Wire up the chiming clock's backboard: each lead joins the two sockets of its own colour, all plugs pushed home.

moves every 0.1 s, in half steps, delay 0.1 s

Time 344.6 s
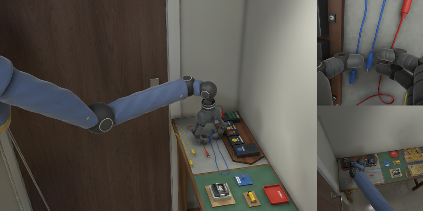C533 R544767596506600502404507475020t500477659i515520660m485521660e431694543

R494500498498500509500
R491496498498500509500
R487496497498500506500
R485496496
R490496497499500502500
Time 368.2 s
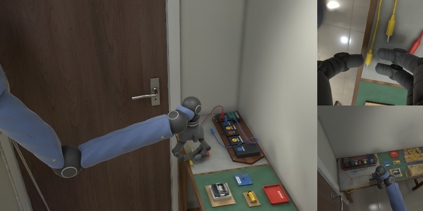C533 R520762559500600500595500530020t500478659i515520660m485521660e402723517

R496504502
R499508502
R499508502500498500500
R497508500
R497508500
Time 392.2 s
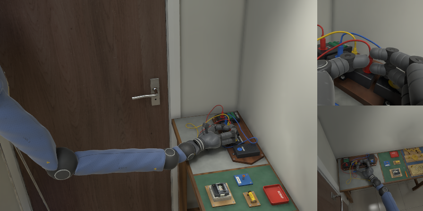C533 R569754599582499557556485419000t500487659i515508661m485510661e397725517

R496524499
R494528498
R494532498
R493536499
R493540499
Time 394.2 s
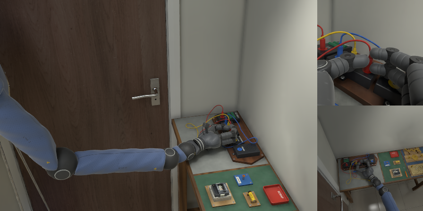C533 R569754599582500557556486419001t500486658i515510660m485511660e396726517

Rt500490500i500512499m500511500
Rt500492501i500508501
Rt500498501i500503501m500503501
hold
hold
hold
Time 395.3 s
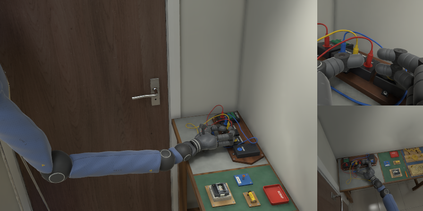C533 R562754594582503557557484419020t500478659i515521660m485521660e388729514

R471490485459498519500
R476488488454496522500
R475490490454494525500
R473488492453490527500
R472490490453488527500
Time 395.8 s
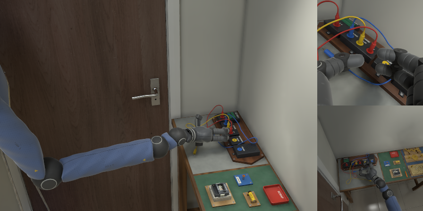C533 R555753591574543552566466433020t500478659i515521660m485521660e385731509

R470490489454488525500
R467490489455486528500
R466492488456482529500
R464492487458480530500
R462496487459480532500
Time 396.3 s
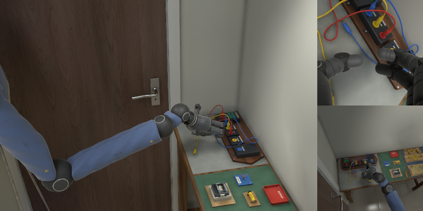C533 R545752586552577536583462460020t500478659i515521660m485521660e398728505

R459496488460480534500
R458500485461478536500
R456504485463476537500
R451510484466476537500
R451514484467476535500
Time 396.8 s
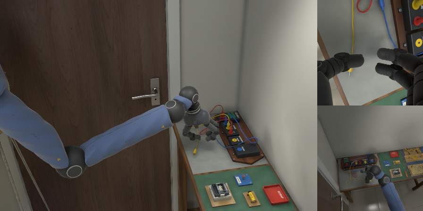C533 R533754581519597513598482489020t500478659i515521660m485521660e407721517

R456522488472480532500
R465530490479484527500
R478530495490490515500
R488524498
R493512499499500502500
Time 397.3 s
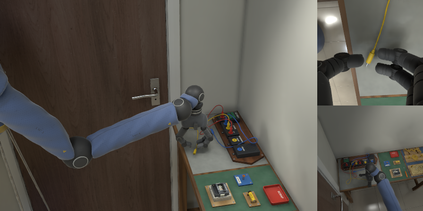C533 R525762578500600500600500503020t500478659i515521660m485521660e410718522

R496502502
hold
hold
R504496508
R510494516
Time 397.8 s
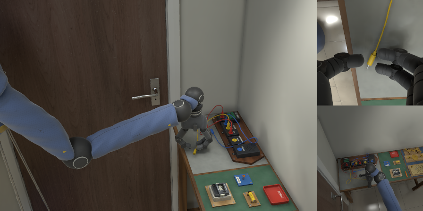C533 R525762579499600500600501503020t500478659i515521660m485521660e411717522

R517492524500490500500
R520492529500476500500
R522490533501464498500
R522490533501456498500
R522490530500452500500
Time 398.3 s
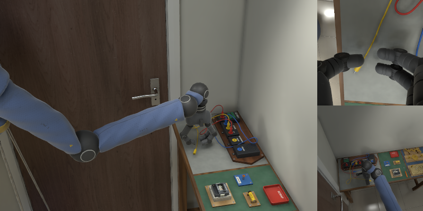C533 R531761586500600500596500528020t500478659i515521660m485521660e419711526

R520492526500450500500
R517492524501452498500
R517492524501452498500
R515492522500452500500
R517492524500452500500
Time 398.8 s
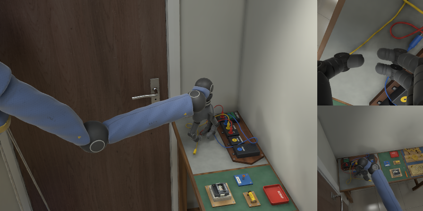C533 R537760593500600499573500569020t500478659i515521660m485521660e428704530

R517492524500452500500
R517492521500452500500e551456507
R515492522502450501500
R517492524502450501500
R516490525500452500500
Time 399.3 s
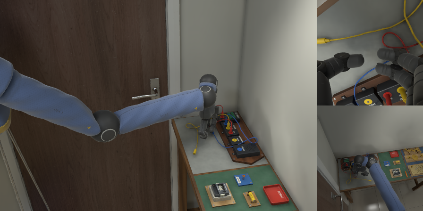C533 R542759600500600500533500594020t500478659i515521660m485521660e439693533

R517490527500452500500
R519492528500452500500
R522490527500454500500
R520490526502460501500
R517490527503466500500
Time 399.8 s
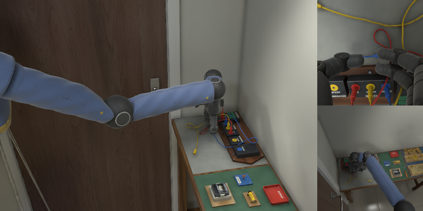C533 R548758607500600499489501599020t500478659i515521660m485521660e452678534

R514492524501480498500
R511492519
R504492511
hold
R497496500
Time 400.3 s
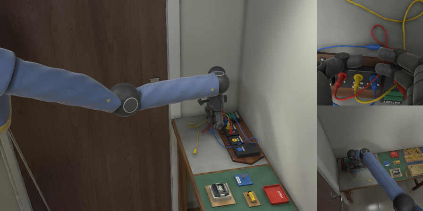C533 R551757611500600500481500598020t500478659i515521660m485521660e457671536

R497496500500498500500
hold
hold
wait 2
R494494501
R493494499
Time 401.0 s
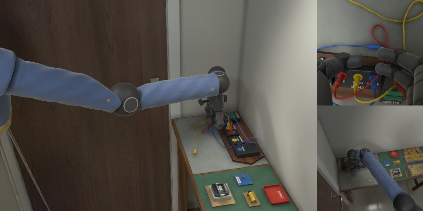C533 R551757611500600500480500598020t500478659i515521660m485521660e457670536

hold
R494496501
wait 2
R494498501
R494502498
R492504494
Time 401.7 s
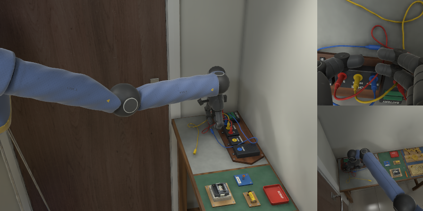C533 R551757611500600500480500598020t500478659i515521660m485521660e457671536

R493504492
R493506492
R495506493
R495506493
R494504495
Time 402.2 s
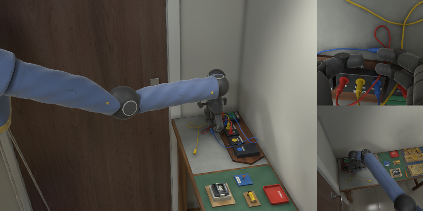C533 R551760609500600500480500598020t500478659i515521660m485521660e456673534

R492506494
R493506492
R495504493502502501500
R495504493
R495504493
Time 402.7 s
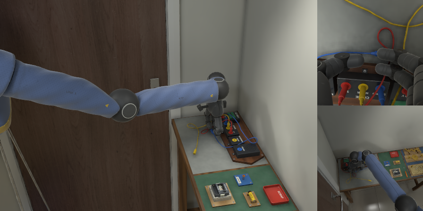C533 R550762607499600500481500598020t500478659i515521660m485521660e456674532

R494504495
R494504495
R492506497
R493506499
R495508503
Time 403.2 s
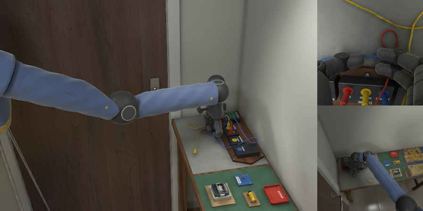C533 R550765606499600500481500598020t500478659i515521660m485521660e455676531

R495506506
R494504508
R494502508
R494502508
hold
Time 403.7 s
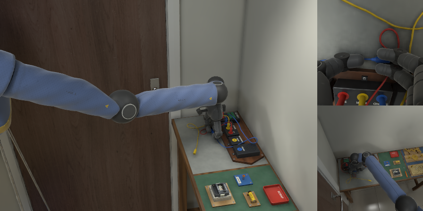C533 R549767608499600500481500598020t500478659i515521660m485521660e455675532

R496500502
R496502502
R496502502
R496496499i500499500
hold
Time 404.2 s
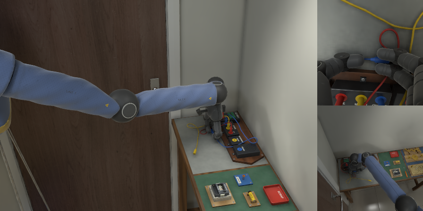C533 R549767608500600500481500598020t500478659i515521660m485520660e455675532

hold
R496496502
hold
hold
hold
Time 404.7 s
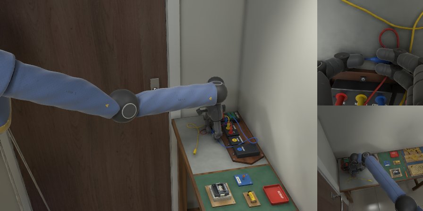C533 R549767608499600500481499598020t500478659i515520660m485520660e455675533

R494498501
R496498499
R495498493
R495498491
R494498485i500500499
R492500481
R489500476
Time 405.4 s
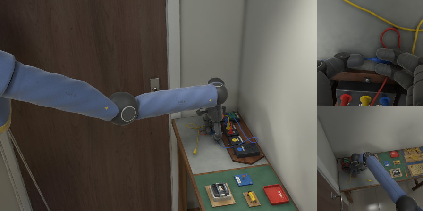C533 R549768604500600501481499598019t500479658i515520659m485520660e454678530

R488498473i500501500
R488498470
R485500468
R483500466i500501501
R480500464t500498501
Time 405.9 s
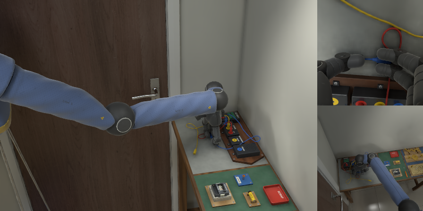C533 R546768596500600501481499598019t500479658i515521660m485520660e450685525

R477498464i500500501
R475500464
R475500467
R477500468t500498501
R478500473
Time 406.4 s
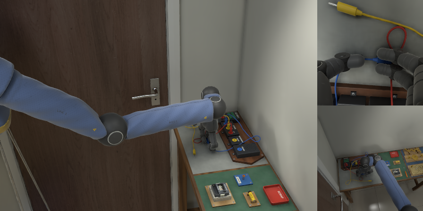C533 R541768586500600501481499598019t500479658i515521660m485520660e443694523

R482500478t500497502
R486500486
R489500491i500499500
hold
hold
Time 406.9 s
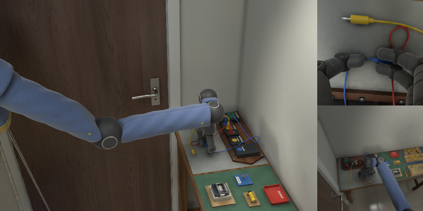C533 R539768583500600501481499598019t500479658i515521660m485520660e440697524

hold
R496486499t500496503
R494476501e492502514
R487458500t500499501e468512533
R478446498498504499500t500502499e454518545
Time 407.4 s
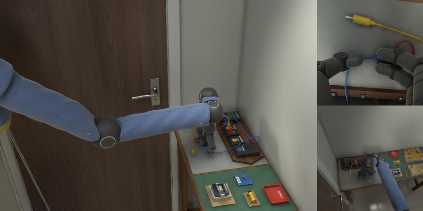C533 R538764582499600501481499598022t500475661i515520660m485521660e435699529

R474454494498524499500t500503498e449528529
R472472493498544499500
R475484493498552499500t500501499
R477490494498554499500
R477496494498554499500
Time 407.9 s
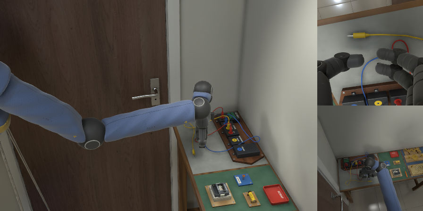C533 R532757580500600501519499598020t500478659i515520660m485521660e421707534

R478496495498552499500
R478496495500554500500
R479498494500554500500
R481500495500552500500
R481502495500552500500
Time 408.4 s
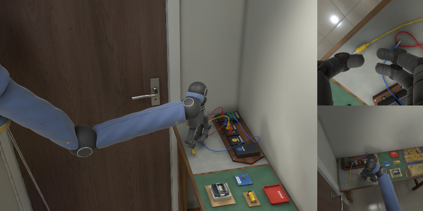C533 R527757578500600500565500576020t500478659i515520660m485521660e414713531

R481506495498554499500
R483510496498552499500
R485512496501544498500
R490512497501536498500
R491512498500524500500
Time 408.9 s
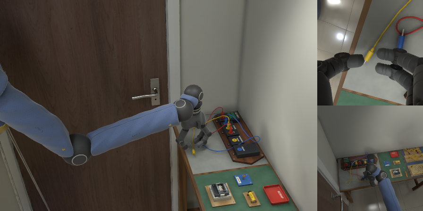C533 R523760577500600500592500539020t500478659i515520660m485521660e410717525

R493512499500512500500
R496508502
hold
hold
hold
R497496500
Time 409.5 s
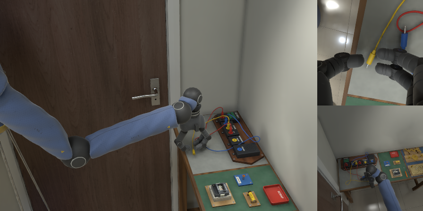C533 R523762577500600500594500534020t500478659i515520660m485521660e409718524

hold
R500498500
hold
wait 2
R499498502500506500500
R500502503500514500500
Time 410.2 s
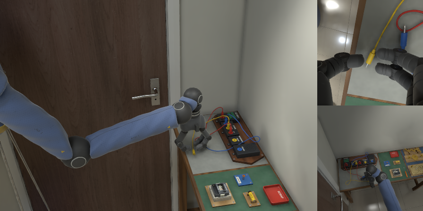C533 R523762576500600500594500534020t500478659i515520660m485521660e409718524

R502506504500518500500
R502508504500520500500
R500508503500518500500
R499508502
R498508503501502498500
